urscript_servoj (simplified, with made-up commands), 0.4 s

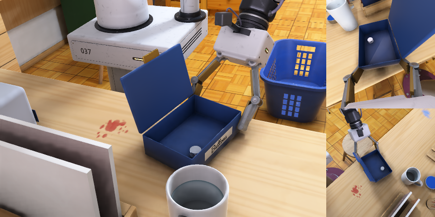R joints -79 39 124 -70 46 -23, 278 357 19, 65 -17 -74, -25 -97 0, 109. Camera 808 525 427, -72 -39 -57, -43 90 -8
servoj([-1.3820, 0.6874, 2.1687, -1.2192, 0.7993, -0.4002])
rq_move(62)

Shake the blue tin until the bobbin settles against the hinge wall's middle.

servoj([-1.3809, 0.6754, 2.1673, -1.2075, 0.8036, -0.4181])
rq_move(84)
